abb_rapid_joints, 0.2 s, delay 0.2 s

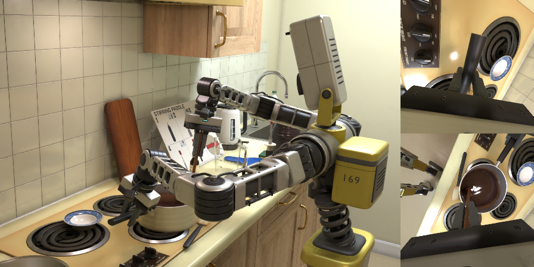R joints 99 -7 -72 73 -87 98 -54, 406 137 241, 4 18 -98, 70 69 16, 9. L joints 67 80 -68 109 -108 70 122, 465 402 93, 41 4 -91, 91 2 42, 23. Torso joints 466. Base. Camera -375 1341 673, 52 -81 -25, -83 -55 4
T_ROB_R: MoveAbsJ [98.8,-7.0,-71.6,72.5,-87.1,98.3,-53.7], vmax, fine, tool0;
T_ROB_R: g_MoveTo 8.7;
T_ROB_L: MoveAbsJ [66.8,80.3,-67.7,109.2,-108.0,70.5,122.1], vmax, fine, tool0;
T_ROB_L: g_MoveTo 22.9;
Set_torso [466.3];
Set_base [0.0,0.0,0.0];

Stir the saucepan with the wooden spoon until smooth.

T_ROB_R: MoveAbsJ [99.7,-8.1,-74.1,66.9,-92.1,94.7,-59.2], vmax, fine, tool0;
T_ROB_R: g_MoveTo 0.0;
T_ROB_L: MoveAbsJ [66.8,80.2,-67.7,109.2,-108.1,70.4,122.4], vmax, fine, tool0;
T_ROB_L: g_MoveTo 17.3;
Set_base [-0.1,0.0,0.0];
